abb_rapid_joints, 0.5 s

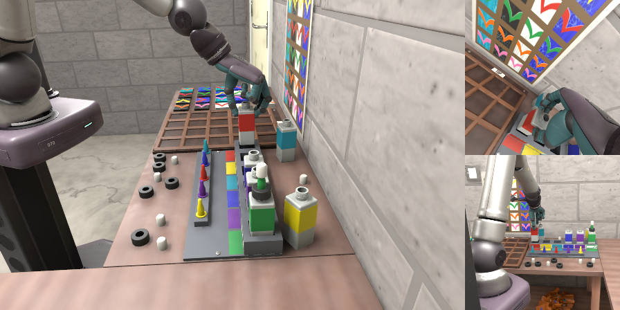R joints -2 24 13 101 3 18 -12, 581 150 116, 0 0 -100, 93 38 0, 31, tips 15 23 124, 23 68 125, 6 68 125, -10 42 56, -22 42 51. Torso joints 595. Base. Camera 797 -510 370, -32 82 -47, 94 34 -4
MoveAbsJ [-2.4,24.5,12.5,100.9,2.8,18.4,-12.4], vmax, fine, tool0;
g_MoveTo 30.7;
Set_thumb [15.0,22.5,124.4];
Set_index [23.5,68.2,124.9];
Set_middle [6.2,68.3,124.7];
Set_ring [-9.9,42.1,56.2];
Set_little [-21.8,41.8,51.0];
Set_torso [594.6];
Set_base [0.0,0.0,0.0];

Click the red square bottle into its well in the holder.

MoveAbsJ [-4.4,26.2,10.5,100.7,1.2,17.4,-11.2], vmax, fine, tool0;
g_MoveTo 15.7;
Set_thumb [17.1,42.3,119.6];
Set_index [22.5,58.7,122.2];
Set_middle [5.5,58.8,121.7];
Set_ring [-10.4,41.7,56.8];
Set_little [-21.1,41.0,51.6];
